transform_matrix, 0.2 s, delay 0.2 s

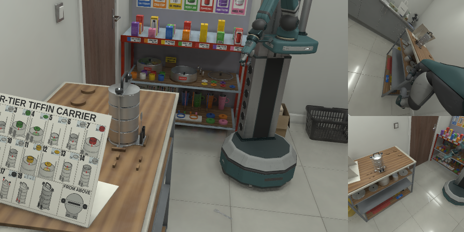R 429 -419 1008, 4 -6 -100, 64 -76 7, 15, tips 17 26 106, 17 68 108, 6 43 74. Base. Camera 2172 -1221 1620, -87 21 -45, 21 98 6
matrix: 0.766 0.642 0.045 0.429 0.643 -0.764 -0.058 -0.419 -0.003 0.073 -0.997 1.008; gripper: 0.015; thumb: 0.017 0.026 0.106; index: 0.017 0.068 0.108; middle: 0.006 0.043 0.074
base: 0.000 0.000 0.000

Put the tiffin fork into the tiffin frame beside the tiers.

matrix: 0.765 0.642 0.046 0.429 0.644 -0.763 -0.058 -0.419 -0.002 0.074 -0.997 0.970
